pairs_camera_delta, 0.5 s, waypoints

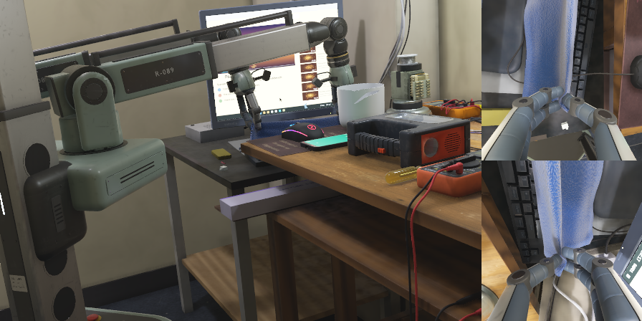R 301 -128 1588, 23 91 35, -29 -28 91, 0, tips 0 -8 145, 12 7 146, -12 7 146. L 42 -97 1522, 31 94 13, 26 5 -96, 0, tips 0 9 145, 12 -5 147, -12 -7 144. Camera 1033, -10 -97 -23

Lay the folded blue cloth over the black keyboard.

R: position x=+9 y=+20 z=-21 rotation rx=-13.2 ry=+2.4 rz=-3.3 thumb thumb_x=+0 thumb_y=+19 thumb_z=-10 index index_x=+0 index_y=-16 index_z=-8 middle middle_x=+0 middle_y=-17 middle_z=-8 | L: position x=+9 y=+28 z=-17 rotation rx=-10.2 ry=+1.4 rz=-3.8 thumb thumb_x=+0 thumb_y=-21 thumb_z=-12 index index_x=+0 index_y=+17 index_z=-8 middle middle_x=+0 middle_y=+11 middle_z=-5
